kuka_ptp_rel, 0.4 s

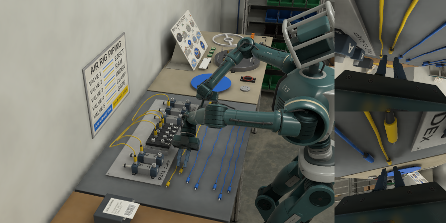R joints 98 30 -132 86 72 -95 -31, 498 -357 39, -1 -77 -64, 100 -2 1, 19. L joints 94 11 -127 76 81 -101 -26, 503 223 38, 0 77 -64, -100 1 1, 19. Torso joints 407. Base. Camera 146 1530 1129, 26 -81 -52, -96 -29 -2

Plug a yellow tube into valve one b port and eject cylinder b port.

R: PTP_REL {A1 -5.42, A2 0.56, A3 3.70, A4 -2.45, A5 -4.26, A6 -0.42, A7 -0.17}
L: PTP_REL {A1 -2.91, A2 -1.19, A3 -0.80, A4 -2.84, A5 -1.12, A6 1.69, A7 0.14}
SET_torso({t1 5.9})
